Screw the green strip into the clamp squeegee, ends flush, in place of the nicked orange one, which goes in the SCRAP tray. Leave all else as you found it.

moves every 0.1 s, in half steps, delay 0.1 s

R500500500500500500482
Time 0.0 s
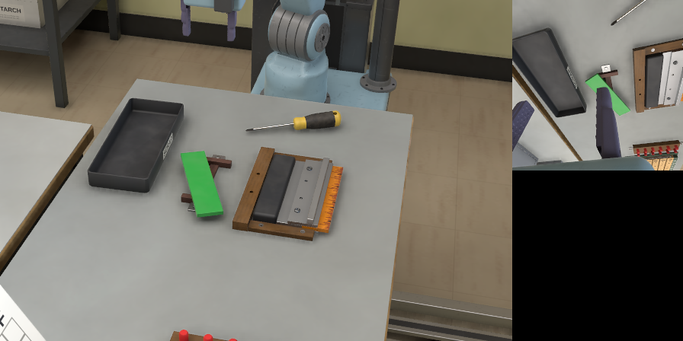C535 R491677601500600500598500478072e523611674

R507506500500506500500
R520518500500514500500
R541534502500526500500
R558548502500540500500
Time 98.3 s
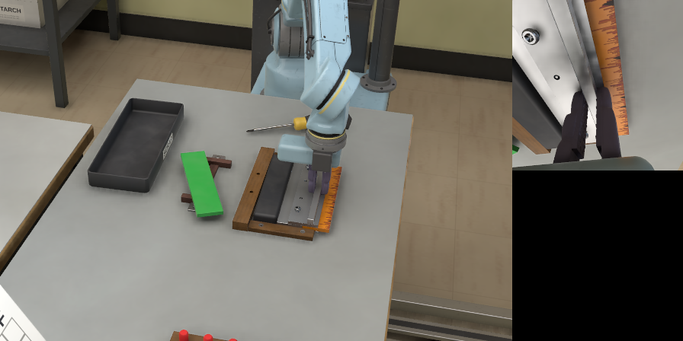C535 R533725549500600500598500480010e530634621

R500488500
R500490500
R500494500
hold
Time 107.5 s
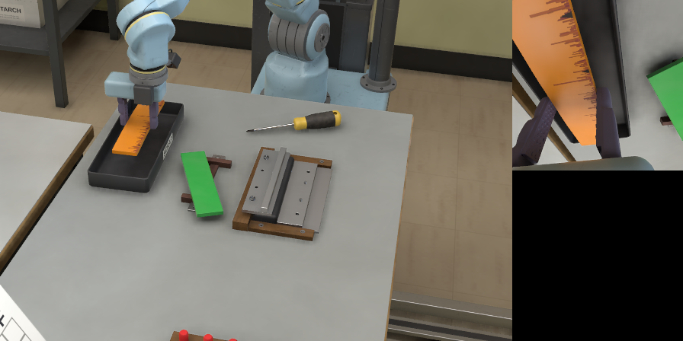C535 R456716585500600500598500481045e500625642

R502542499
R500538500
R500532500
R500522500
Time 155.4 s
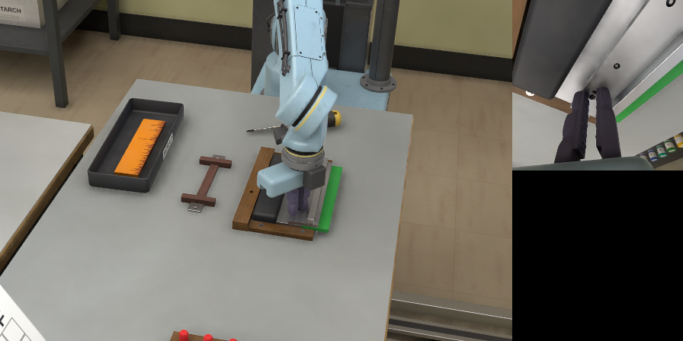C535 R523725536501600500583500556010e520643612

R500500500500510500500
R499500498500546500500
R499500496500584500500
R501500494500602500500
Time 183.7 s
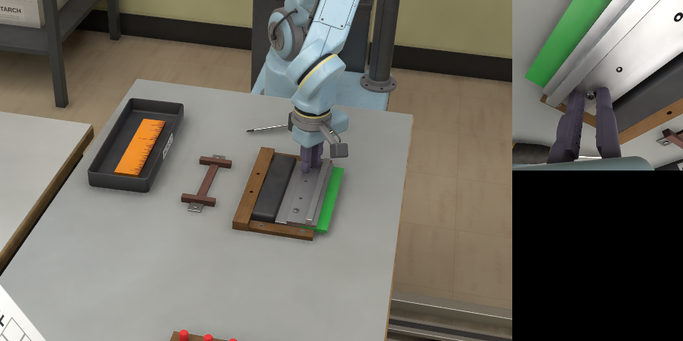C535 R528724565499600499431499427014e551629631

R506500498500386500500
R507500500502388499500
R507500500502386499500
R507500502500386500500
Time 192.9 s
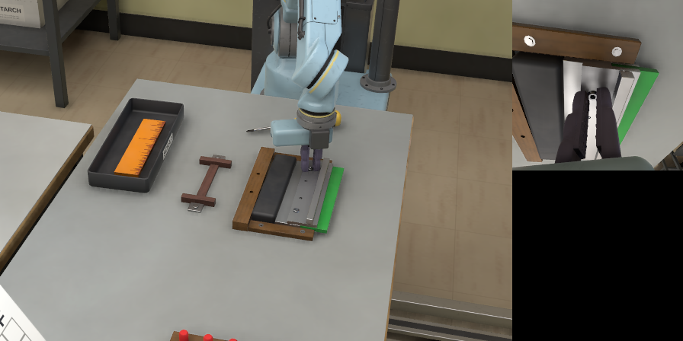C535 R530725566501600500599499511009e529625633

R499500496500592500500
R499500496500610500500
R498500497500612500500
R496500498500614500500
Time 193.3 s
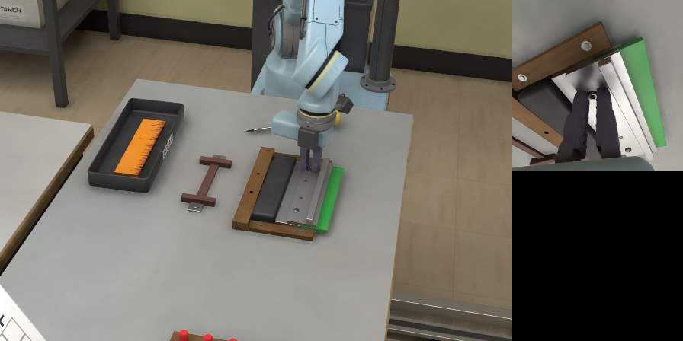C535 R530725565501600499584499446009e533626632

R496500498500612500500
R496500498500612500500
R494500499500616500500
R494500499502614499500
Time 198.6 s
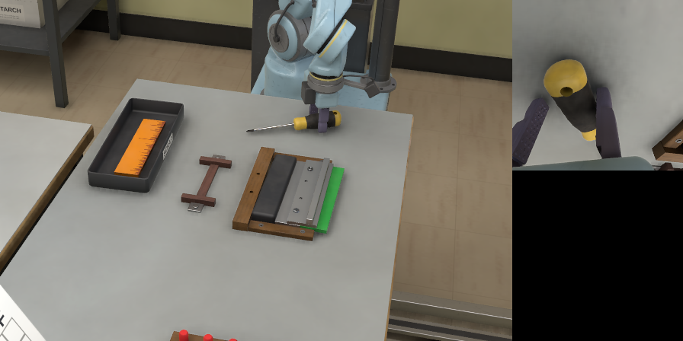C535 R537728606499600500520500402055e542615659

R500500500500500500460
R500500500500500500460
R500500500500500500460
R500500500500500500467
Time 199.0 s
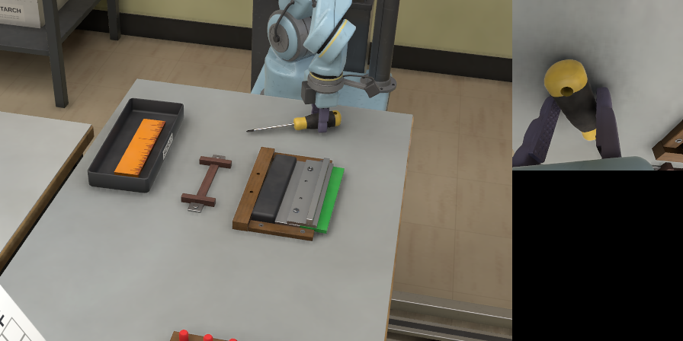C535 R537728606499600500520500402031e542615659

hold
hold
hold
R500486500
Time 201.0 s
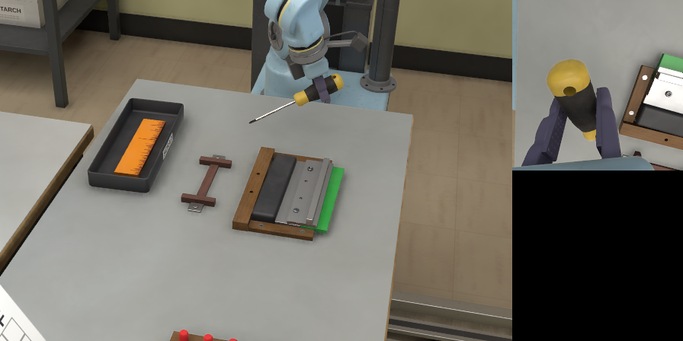C535 R536701592538592509522500402030e536614659

R494434438513498446500
R496434436513498446500
R494438438513498446500
R494446440514496445500
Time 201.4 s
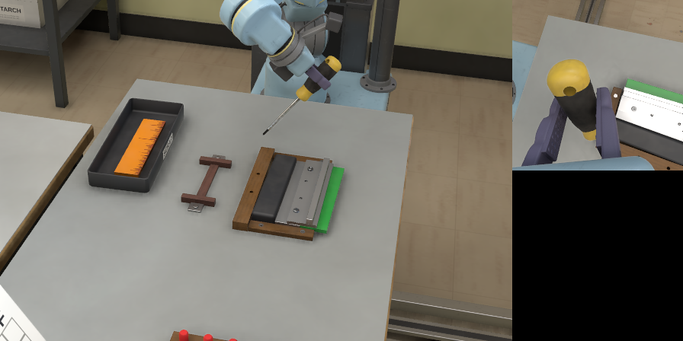C535 R535687578571569517523500403030e531621641

R494458445516496444500
R496476454516496444500
R496494461514496445500
R499510471513496451500
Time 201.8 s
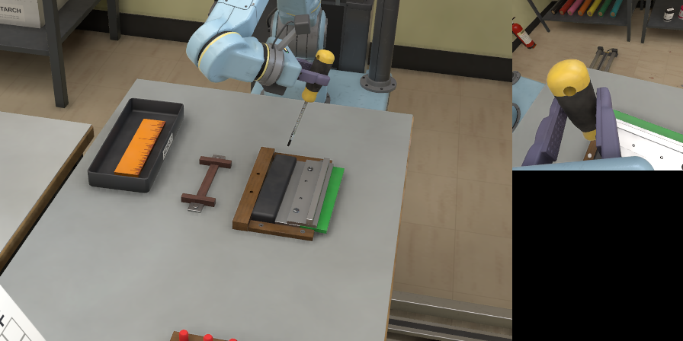C535 R533679567591532525526500404030e518631626

R499524478513496461500
R498528487508496474500e453538473
R499526496e471520487
R500518503
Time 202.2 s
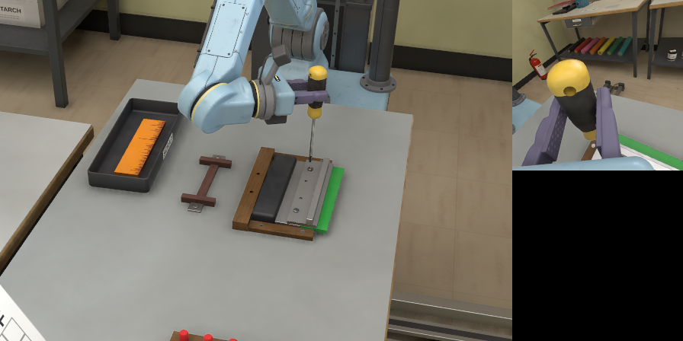C535 R533684563596506529529500404030e506641617

hold
R500502500500500500500
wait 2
R500502500
R502506499
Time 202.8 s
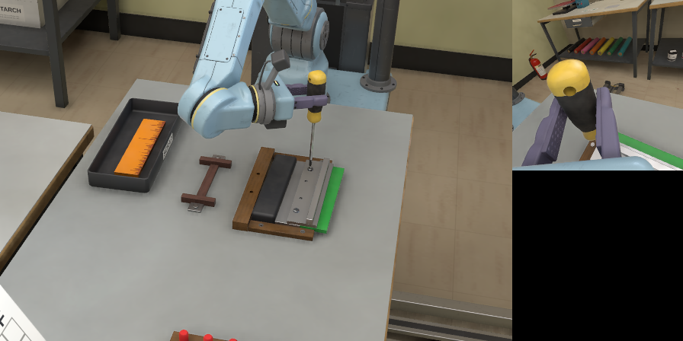C535 R533686563596506529529500404030e504642616

R502506499e493504500
R500506500e487502502
R498506501e488502501
R500506500e491502501
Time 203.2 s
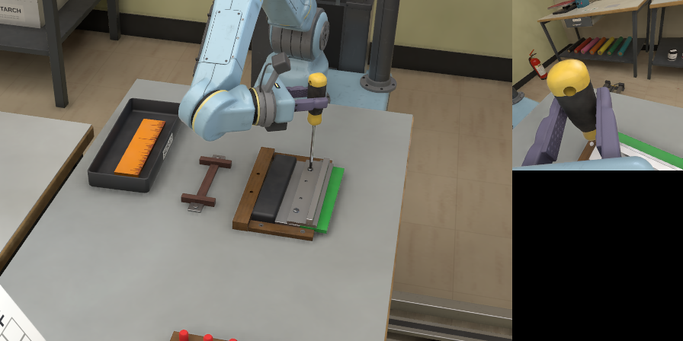C535 R533687563596506529529500404030e503642616

R500506500500506500500e495498506
R499506498500516500500e505488511
R498506497500524500500
R498506497500530500500
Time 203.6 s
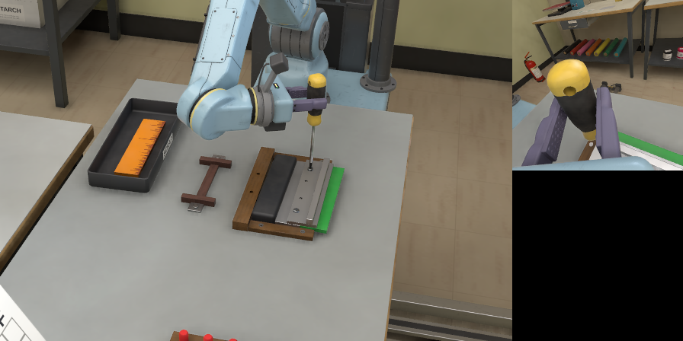C535 R533687563597506523523500403030e502641618

R498506497500534500500
R496504498500534500500
R495504496501534502500
R495504496501534502500
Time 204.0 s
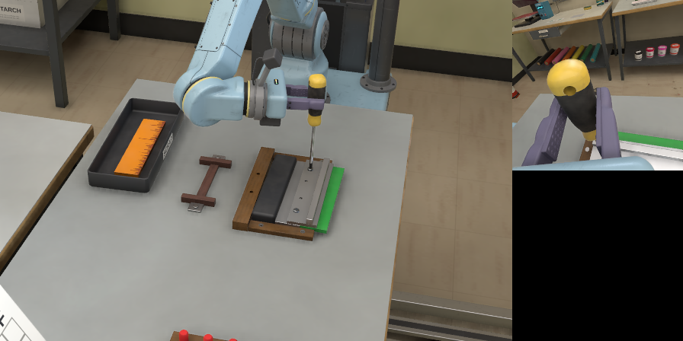C535 R532688562600505499499499400030e508635622

R495504496501534502500
R495504496501534502500
R494504499501534502500
R494504499500534500500
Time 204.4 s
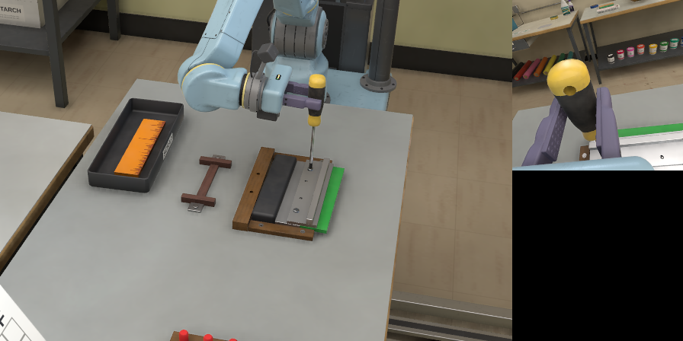C535 R531688561596506471471500404030e515629628

R494504499500536500500
R494504499501536502500
R494504499501536502500
R493504500503536500500
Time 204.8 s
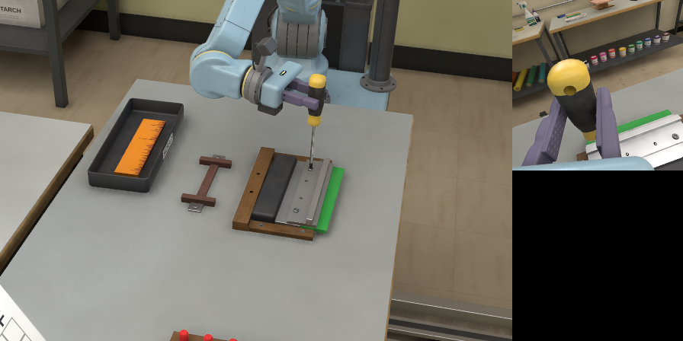C535 R530688561587506451451499413030e519626632

R493504500503536500500
R493504500503536500500
R493502500503536500500
R491502501503536500500
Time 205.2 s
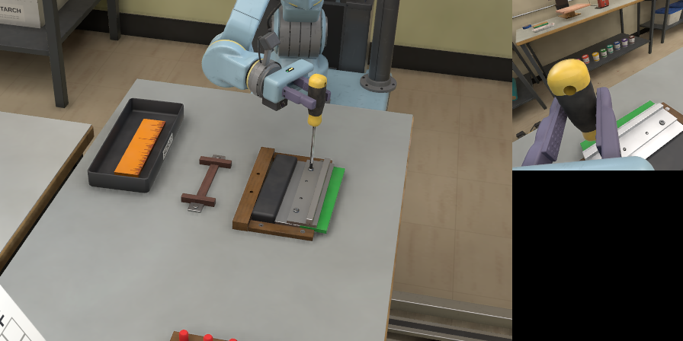C535 R529688561572506431431499428030e524622638

R492502503503534500500
R492502503503530500500
R495504504503522500500
hold
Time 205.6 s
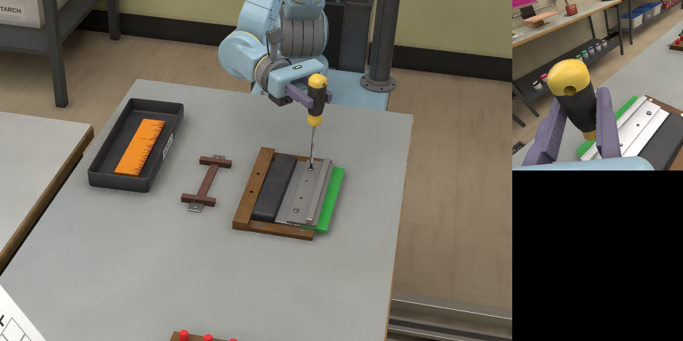C535 R527688561553506416415500447030e529619645

hold
R497502500500502500500
R502502499500492500500
R503500498500482500500
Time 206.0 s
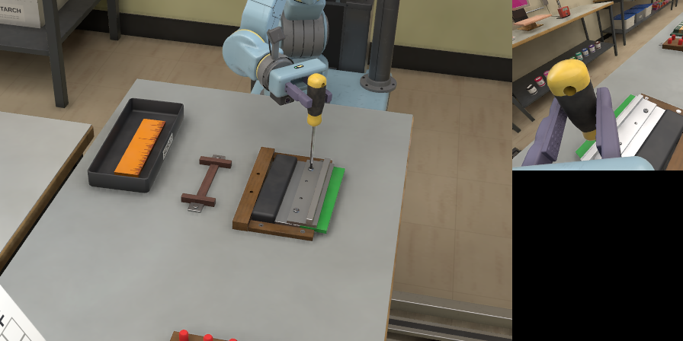C535 R527688562552506415415500448030e529619645

R503488498500484500500
R500478497500492500500
R501472487498486501500
R499478471498474501500e494514468
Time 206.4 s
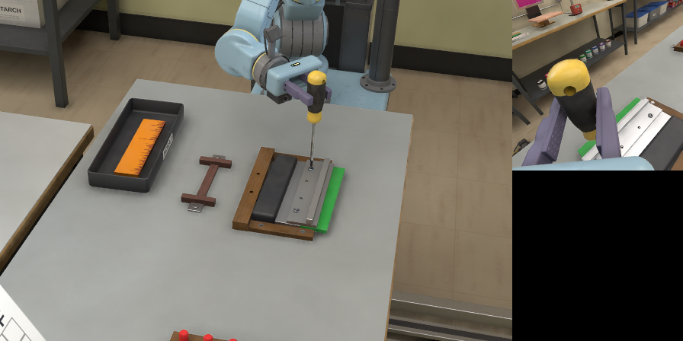C535 R528685561560506420420500440030e527619645

R497490458500460500500
R495496452500452500500
R494500448500450500500
R495500449500450500500
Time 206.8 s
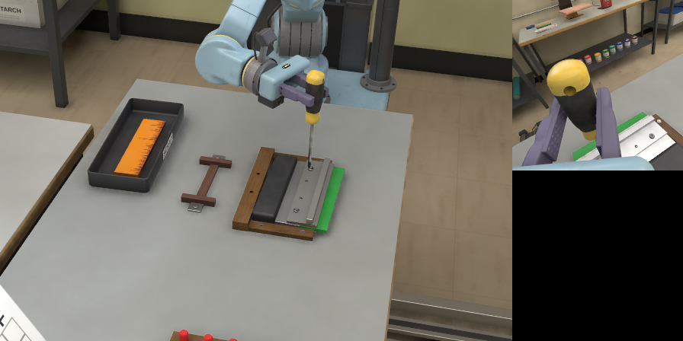C535 R527682553579506439439500421030e523625633

R496502451500450500500
R496502454499452498500
R495500456499454498500
R495498459500456500500
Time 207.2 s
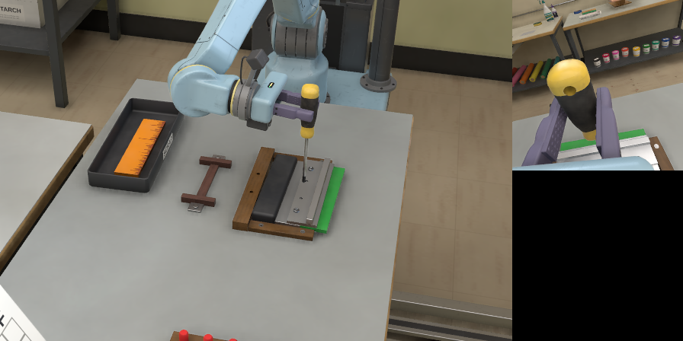C535 R526683541597506477477500403030e510643614

R496500464500462500500
R496504468500466500500
R496506471500468500500
R496510478499478498500
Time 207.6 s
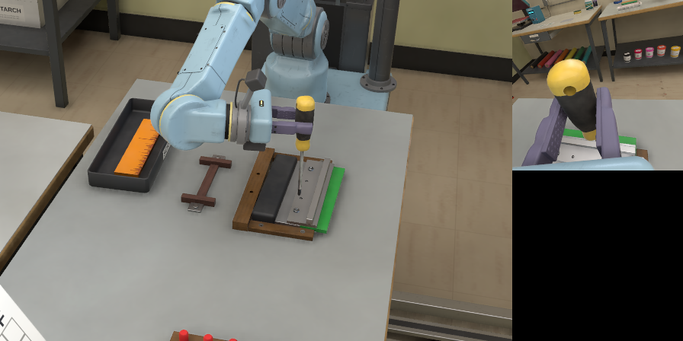C535 R525683533600506507507501400030e500661603

R499518491499492498500
R500512500e489510498
hold
hold
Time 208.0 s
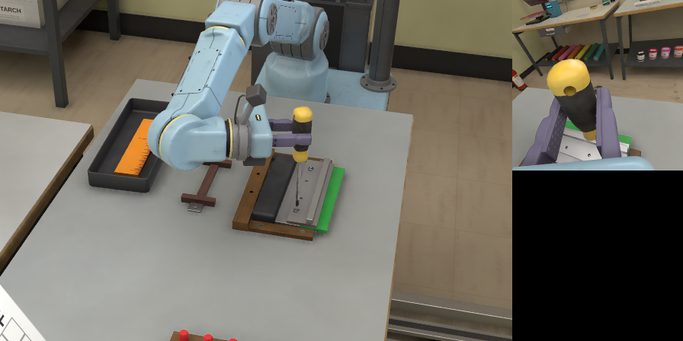C535 R525686531599505513513500401030e497665601

hold
R501504502498498501500
R501508502
R500508500e491502501
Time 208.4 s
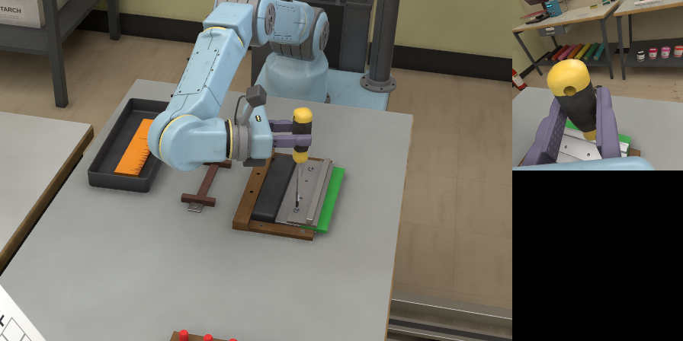C535 R525686531599505514514500401030e497666601

R500506500e490502503
R500506500e494502502
R502506499500502500500
R500506497500510500500
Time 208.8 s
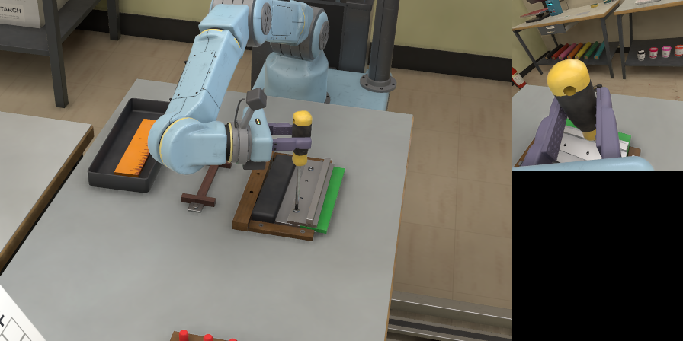C535 R525688531599506514514500401030e496666601

R499506498500518500500
R499506498500526500500
R498506497500532500500
R496506495501534502500
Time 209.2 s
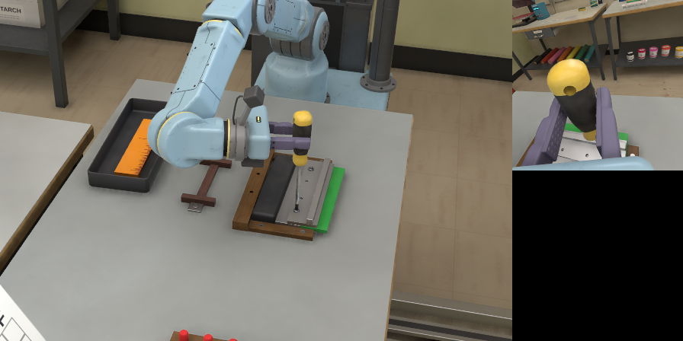C535 R525688531600505502502499400030e498659604

R495504496501534502500
R493504498501534502500
R493504498501536502500
R494504499501534502500
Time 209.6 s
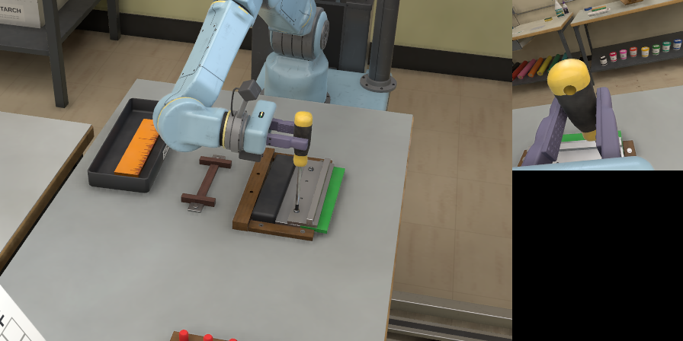C535 R524688530597505476476499403030e503649610

R494504499501534502500
R494504499501534502500
R494504499503534500500
R492504499503536500500
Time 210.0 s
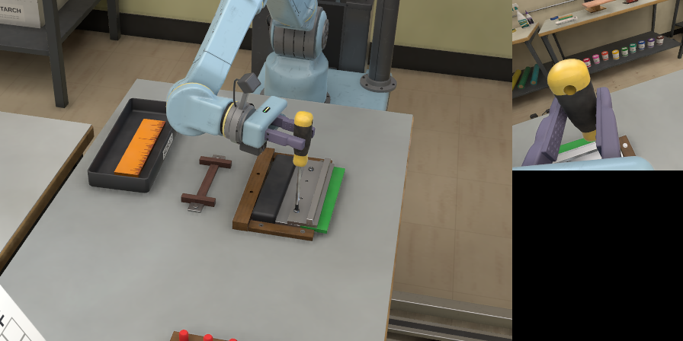C535 R522688530588505452452499412030e509641616

R493504500503536500500
R493504500503534500500
R493504500503534500500
R494504502503536500500
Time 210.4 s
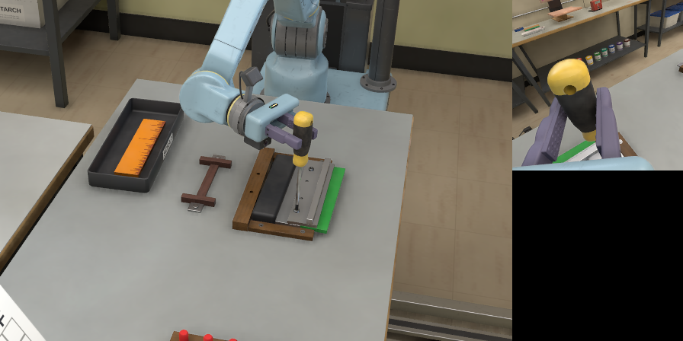C535 R521688530571505430430499429030e517633622

R494504502503538500500
R492504503503536500500
R492504503503536500500
R492504503503532500500
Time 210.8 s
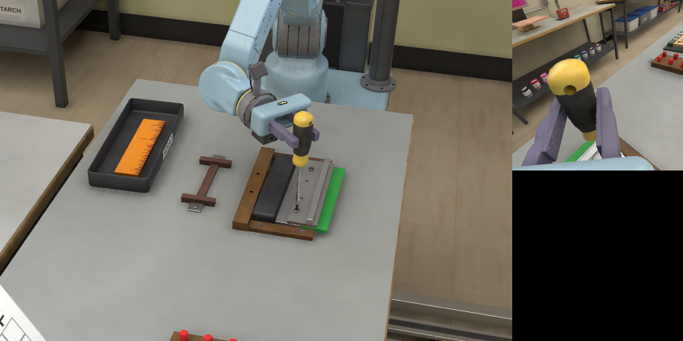C535 R520688530554505416416499446030e522630626

R495504504503528500500
R495504504503518498500
hold
hold
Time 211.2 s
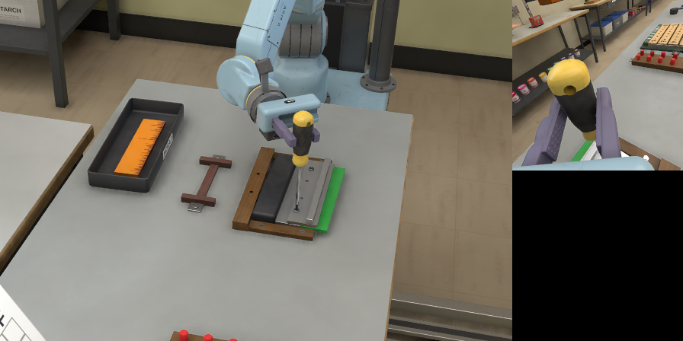C535 R519688531539506408408499461030e526627630

R500504500503504500500
hold
hold
R502502499500492500500
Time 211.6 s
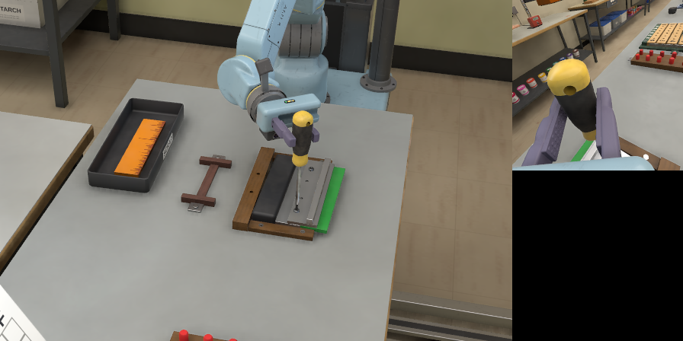C535 R519688531538506408408499462030e526627630

R503498498500482500500
R502484499500484500500
R502470506501490502500
R507464527508484504500
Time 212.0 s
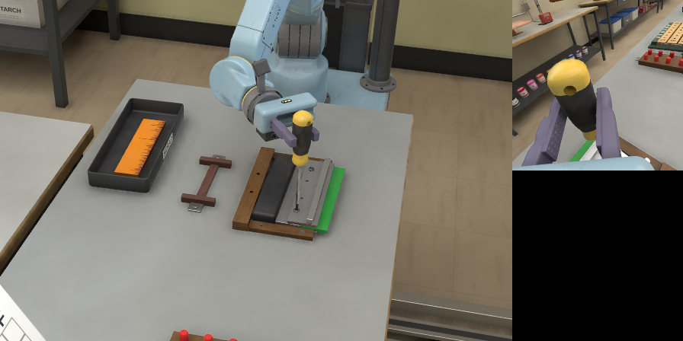C535 R519687530546506412411499454030e524628629

R515470551514472509500
R522478573518460514500
R524488587523454518500
R526492593524450522500
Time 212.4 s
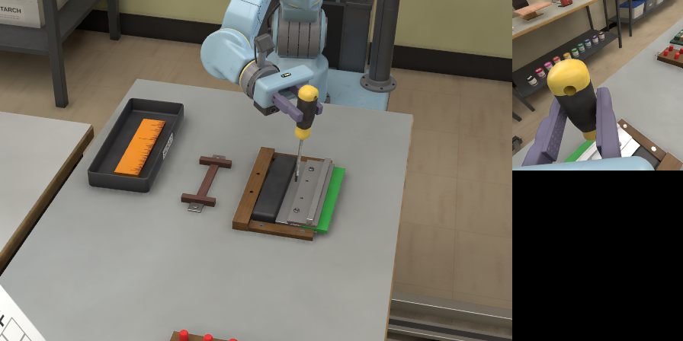C535 R523680543564520426425499434030e521621640

R526492597521448525500
R528504596520450530500
R526518593520452535500
R524536587520456540500
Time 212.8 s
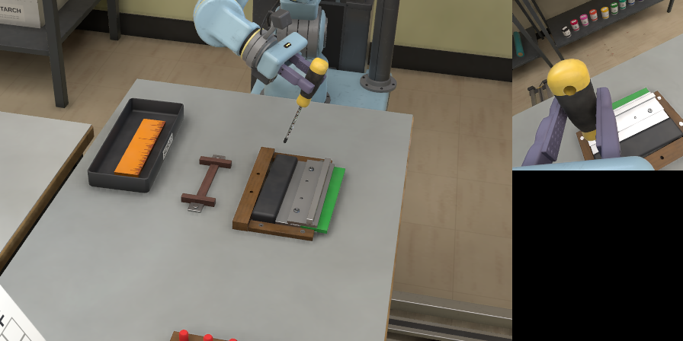C535 R528679561579540453450499414030e521618648

R519552577519460546500
R518562571517466550500
R516566565512470551500
R513570562509470550500
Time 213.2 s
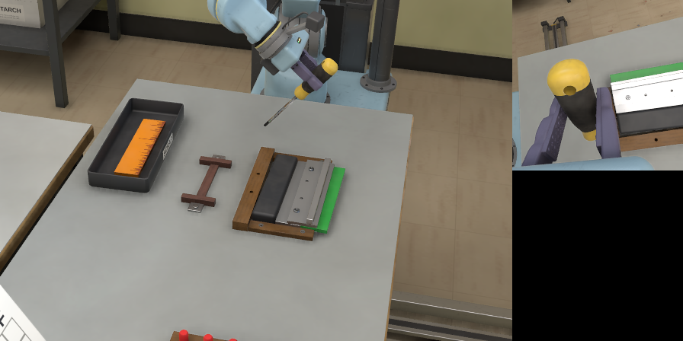C535 R532689578570570483478499403030e524615654

R512570561508472551500
R512566561503472552500
R513566562501472552500
R512568563498472551500
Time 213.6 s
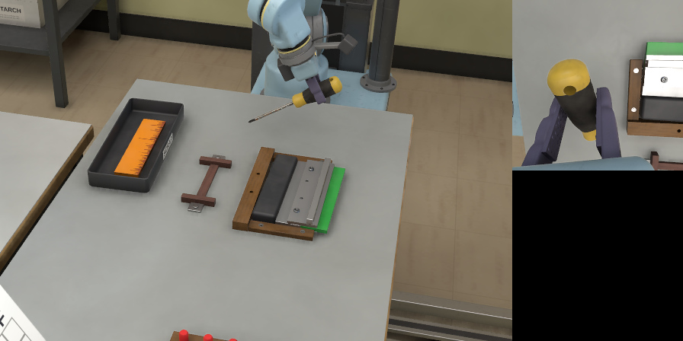C535 R535706594535594500503499400030e530613662

R511564559495474548500
R509562546496478538500
R506558528496486525500
R502550513498494514500
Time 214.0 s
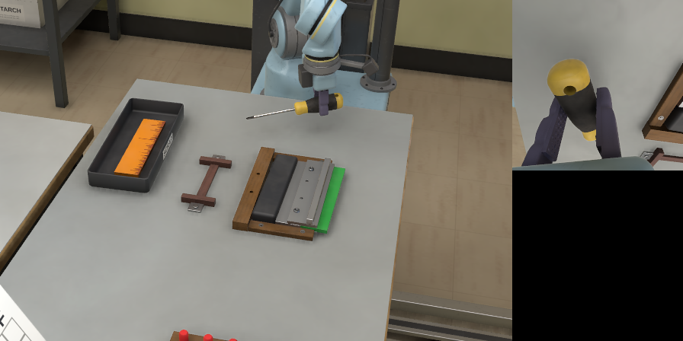C535 R537721605504600501521500402030e533613663

R501536504
R500524500500500500500
R500516500500500500516
hold
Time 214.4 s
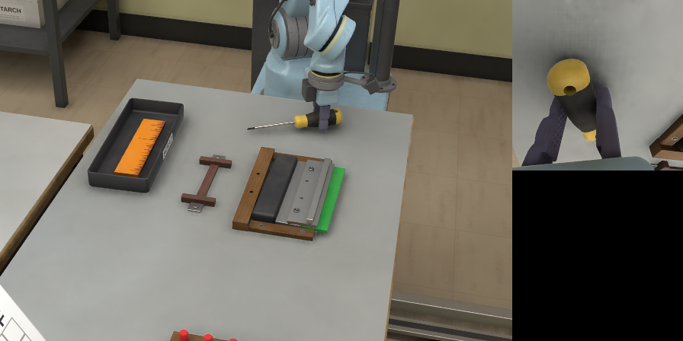C535 R537727606500600500522500403030e535614660

R500502500
hold
hold
hold
R502494496
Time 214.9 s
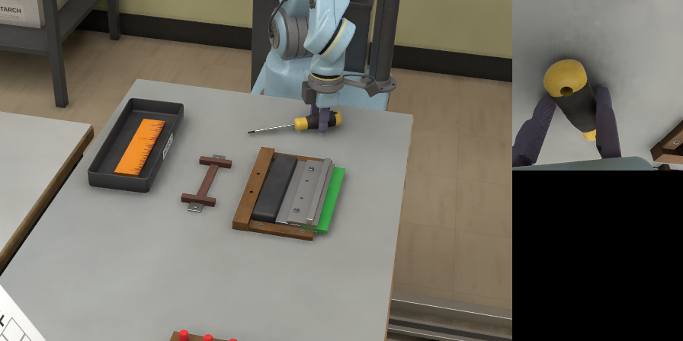C535 R537728606500600500522500403047e535614659

R501486492
R501476494
R500464497
R500446500
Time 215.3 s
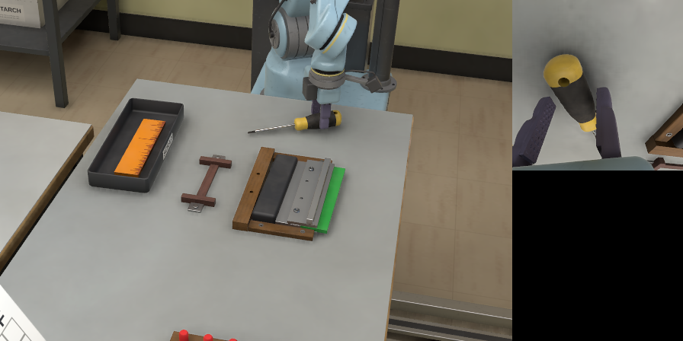C535 R538723605500600500522500403047e534613662

R500432500
R500426500
R500428500
R500440500
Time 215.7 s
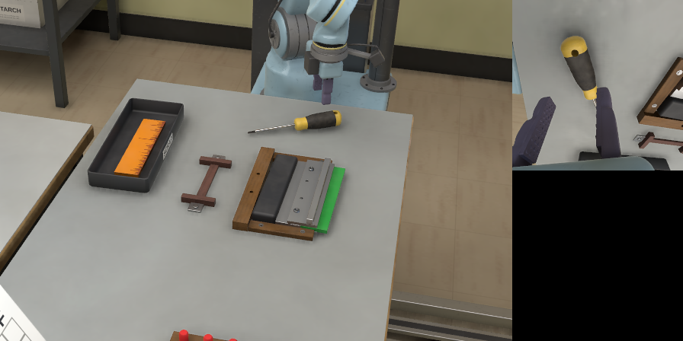C535 R538710605500600500522500403047e532612670

R500456500
R500478500
R500494500
hold
